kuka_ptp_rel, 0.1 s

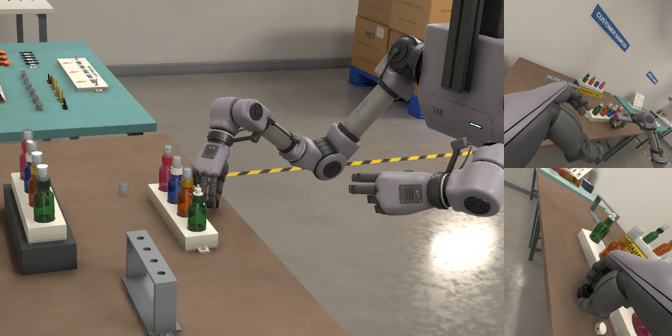R joints 24 19 103 40 -94 -24, 557 -305 28, -1 0 -100, 81 59 0, 22, tips 15 30 124, 22 67 125, 5 67 125, -11 40 63, -27 38 57. L joints 25 42 115 100 -71 44, 501 203 251, -26 -90 -34, -96 28 0, 63, tips 15 -8 124, 24 -85 125, 5 -85 125, -11 -41 66, -27 -38 59. Torso joints 387. Base. Camera 1465 1259 787, -51 -79 -35, -85 53 5

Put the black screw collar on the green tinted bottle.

R: PTP_REL {A1 0.72, A2 0.34, A3 0.79, A4 0.50, A5 -1.22, A6 0.87}
R: GRIP(7.1)
R: SET_little({little_x 0.0, little_y 0.0, little_z -1.2})
L: PTP_REL {A1 -0.08, A2 0.15, A3 0.07, A4 0.10, A5 0.09, A6 0.00}
L: GRIP(63.0)
